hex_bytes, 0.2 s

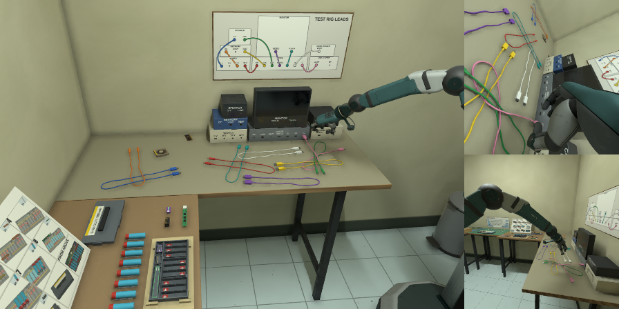R 435 689 1376, 9 91 41, -96 -3 28, 18, tips 17 24 107, 17 70 108, 6 44 74. Base. Camera 1633, 1 51 86, 100 -2 0

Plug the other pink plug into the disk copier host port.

79375E83D8509229ABD628018227FA8007E67FA800800800800800800
